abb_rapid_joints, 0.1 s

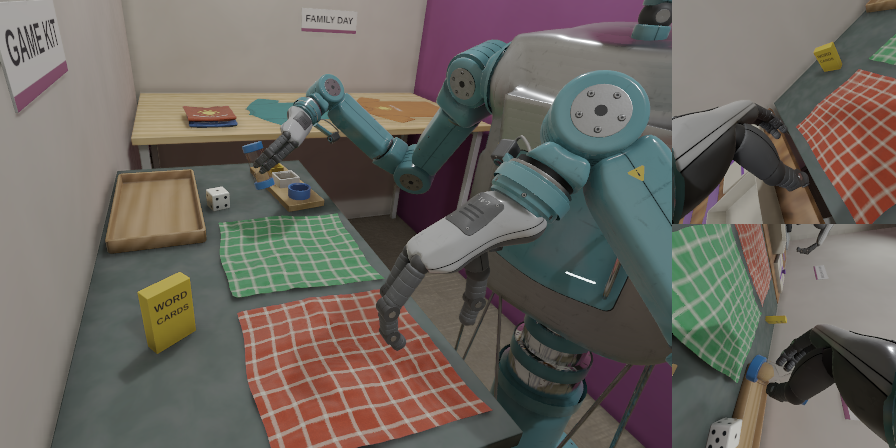R joints -6 29 61 119 87 -82 -88, 384 -501 125, 68 -23 -70, 51 83 22, 30, tips 15 23 124, 21 67 125, 4 69 125. L joints 65 14 -48 123 31 -114 49, 475 45 158, 1 2 -100, -97 26 0, 70, tips 15 -5 125, 21 -89 126, 4 -89 125. Torso joints 237. Base. Camera 749 239 425, -54 -71 -46, -82 58 7
T_ROB_R: MoveAbsJ [-6.4,29.0,60.6,119.2,86.7,-81.9,-88.0], vmax, fine, tool0;
T_ROB_R: g_MoveTo 29.5;
T_ROB_R: Set_thumb [15.1,23.4,124.3];
T_ROB_R: Set_index [20.8,66.8,125.5];
T_ROB_R: Set_middle [4.1,69.1,125.4];
T_ROB_L: MoveAbsJ [64.5,14.4,-48.3,122.6,30.8,-113.9,49.4], vmax, fine, tool0;
T_ROB_L: g_MoveTo 69.5;
T_ROB_L: Set_thumb [14.9,-4.6,124.8];
T_ROB_L: Set_index [21.2,-89.3,125.7];
T_ROB_L: Set_middle [4.2,-88.9,125.3];
Set_torso [237.1];
Set_base [0.0,0.0,0.0];

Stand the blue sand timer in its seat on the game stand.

T_ROB_R: MoveAbsJ [-10.4,24.7,67.4,120.3,91.5,-84.5,-101.5], vmax, fine, tool0;
T_ROB_R: g_MoveTo 15.1;
T_ROB_R: Set_thumb [16.4,42.0,119.3];
T_ROB_R: Set_index [20.3,53.2,121.6];
T_ROB_R: Set_middle [4.3,62.6,123.4];
T_ROB_L: g_MoveTo 69.8;
T_ROB_L: Set_thumb [14.9,-4.2,124.8];
T_ROB_L: Set_index [21.1,-88.8,126.0];
T_ROB_L: Set_middle [4.2,-89.1,125.3];
